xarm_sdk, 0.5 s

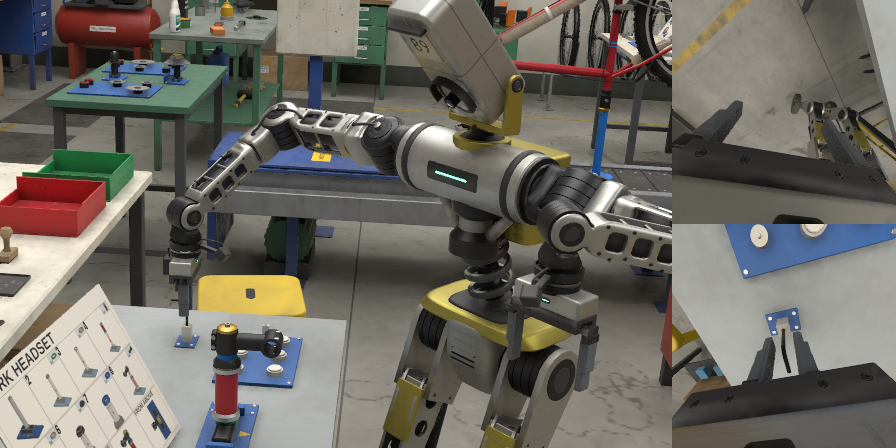R 316 -535 801, 0 0 -100, 69 72 0, 26. L 300 380 1031, 0 0 -100, 0 -100 0, 110. Base. Camera 1401 1160 1662, -63 -71 -31, -76 65 5
right.set_servo_cartesian([315.8, -535.3, 801.0, -180.0, -0.2, 136.3])
right.set_gripper_position(204)
left.set_servo_cartesian([299.6, 380.2, 1031.5, 180.0, 0.0, 0.0])
left.set_gripper_position(850)
base.move(0.0, 0.0, 0.0)

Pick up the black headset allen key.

right.set_servo_cartesian([315.7, -536.0, 801.5, -180.0, -0.2, 136.2])
right.set_gripper_position(46)
base.move(0.1, 0.0, 0.0)
